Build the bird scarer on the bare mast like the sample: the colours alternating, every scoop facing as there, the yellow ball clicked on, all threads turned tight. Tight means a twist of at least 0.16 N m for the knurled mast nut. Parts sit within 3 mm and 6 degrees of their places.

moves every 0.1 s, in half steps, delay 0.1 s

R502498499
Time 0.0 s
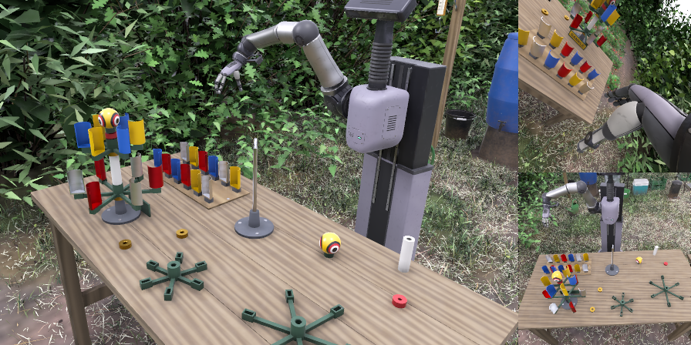C525 R477605676500600500414500449081t513490603i518589604m503590605r489590602e547545640

Rm500499500
Ri498500500m500484499r500491501
Ri496500500m500463488r500464495
Ri496500500m501453468r502446473
Ri497500500m502464463r502456456
Rm502483472r502479460
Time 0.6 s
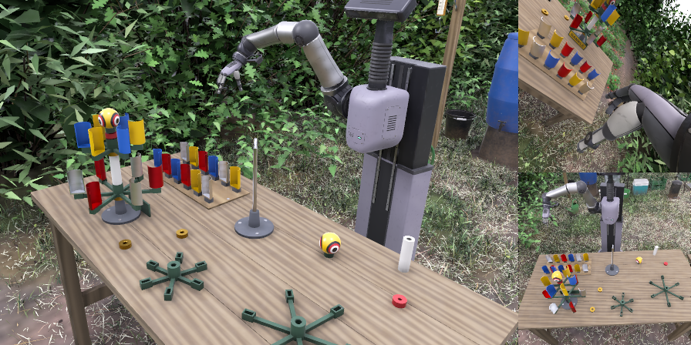C525 R477605676500600500414500449065t513490603i514589604m504546585r490544588e547545640

hold
Rm500498494
Rm500500496r500500497
R501500497
R498502492499500498500
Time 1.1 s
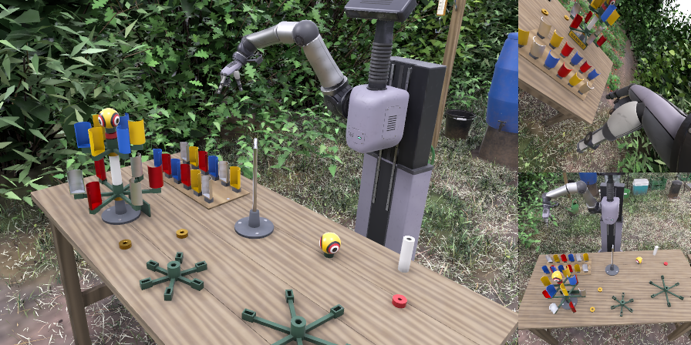C525 R477605676500600500414500449061t513489603i513589604m505536563r491533556e547545640

R496508482496502495500
R490514469492502493500e496502506
R485520456488504488500e496502511
R482526444484504485500e494502514
R479530430481506483500e491504513
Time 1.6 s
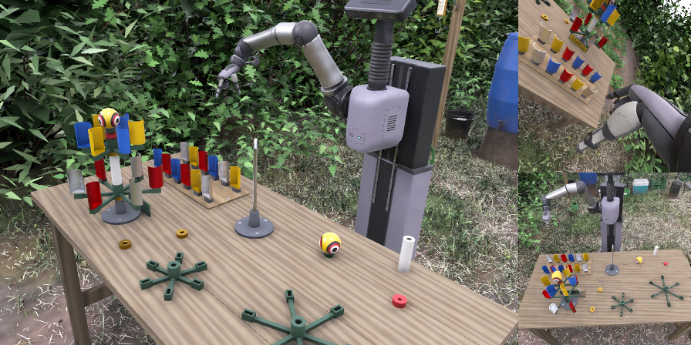C525 R475608670506600494414502450061t513489603i513589604m505537563r491533556e546546640

R477534416479506479500e487506515
R476534400475508476500e485508516
R478532386474508473500e485510519
R480528372471508472500e484510521
R484520361470506470500e483512524
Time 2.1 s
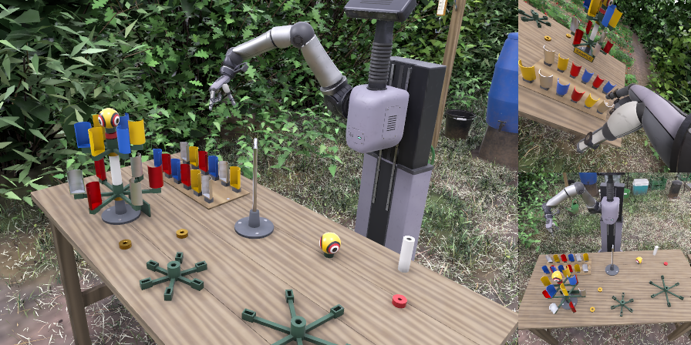C525 R470616650522595477412509454061t513489603i513589604m505537562r491533556e543547643

R488510350467506469500e481512525
R494498341466506467500e480514527
R501488337466508467500e479516530
R514482340467506465500e478520537
R527482354469502464500e474528543
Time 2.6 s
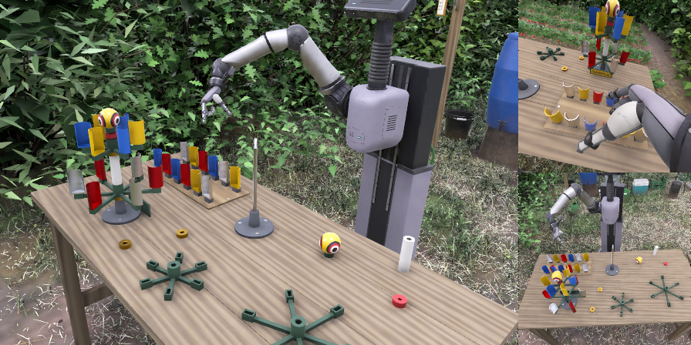C525 R469617616542579454413519454061t513489603i513589604m505537562r491533556e539550648

R541490374473496462500e469536555
R553500399477490462500e463548567
R557508426482486467500e460560577
R557508452482484473500e462572587
R550504476485484483500e467584593
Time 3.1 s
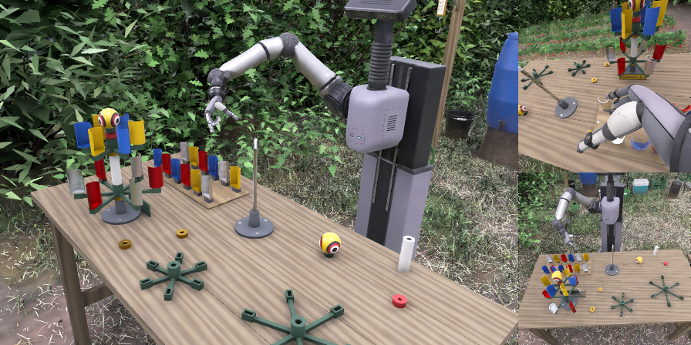C525 R479615592563555446423534445061t513489603i513589604m505537562r491533556e532558660

R540494496488486494500e477588595
R525486515494490505500e488588590
R513482531498496514500e498582583
R501482544503500521500e506574573
R492484553510504524500e513566565
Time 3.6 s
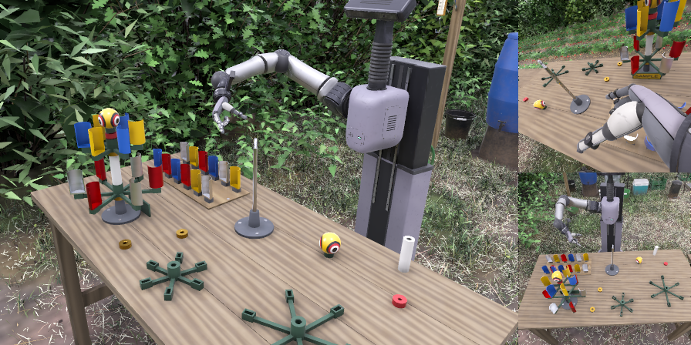C525 R486614593568551448428531437061t513489603i513589604m505537562r491533556e528576679

R483486561516510528500e516560557
R477488567518516529500e521554552
R470488570519522531500e523548547
R464486573519524531500e521542539
R461482575519528531500e521538534
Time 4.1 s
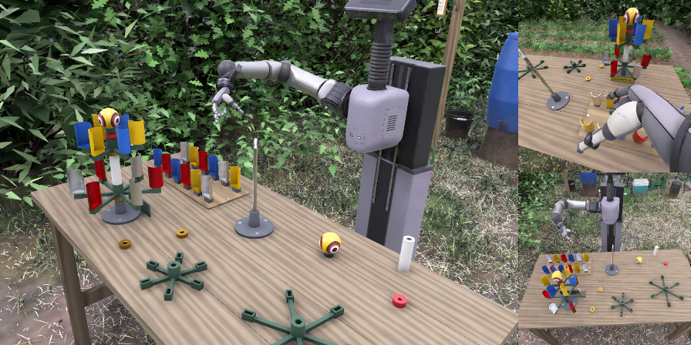C525 R480612607550569448417521448061t513489603i513589604m505537562r491533556e531589692

R460480577518530529500e521530530
R461478576517532525500e523528529
R464476573513532523500
R470476566510530522500
R474478557509526518500
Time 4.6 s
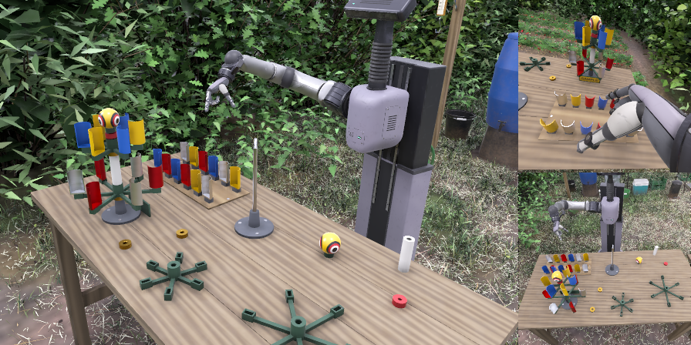C525 R471608624523583449405509470061t513489603i513589604m505537562r491533556e536596699

R479480548507522514500
R485484538505518511500
R492490524503512507500
R497494512
hold
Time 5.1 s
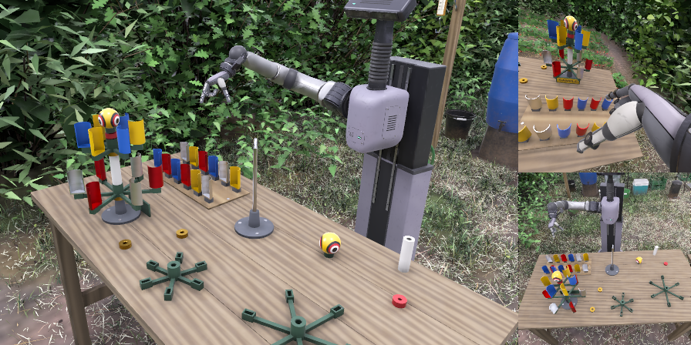C525 R466605633508586450401500485061t513489603i513589604m505537562r491533556e539598702

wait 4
R503498496
hold
hold
hold
B500501500
B503507503
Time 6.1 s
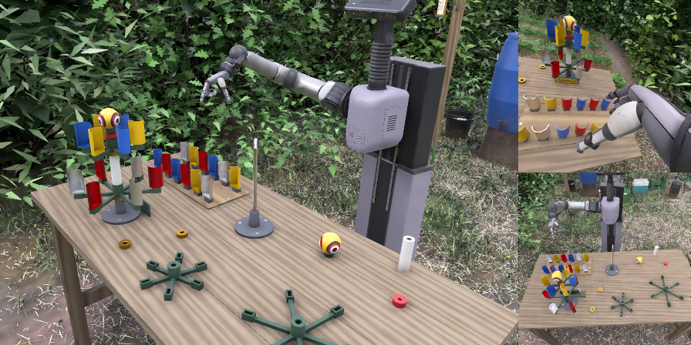C525 R466604633508587450401500485061t513489603i513589604m505537562r491533556e539598702

B507517507
B512529512
B516540517
B519550520
B521556523
